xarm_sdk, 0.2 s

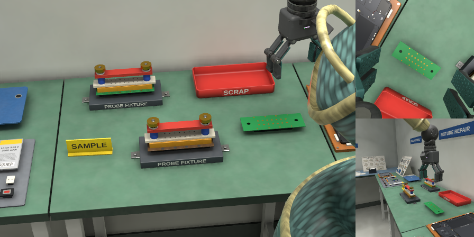R 571 -356 206, 0 0 -100, 22 98 0, 100. Camera -243 524 963, 66 -44 -61, -57 -82 -3
arm.set_servo_cartesian([570.5, -356.4, 205.7, 179.8, 0.0, 167.3])
arm.set_gripper_position(757)

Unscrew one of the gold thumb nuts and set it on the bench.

arm.set_servo_cartesian([590.4, -310.1, 201.4, 180.0, 0.0, 150.8])
arm.set_gripper_position(728)
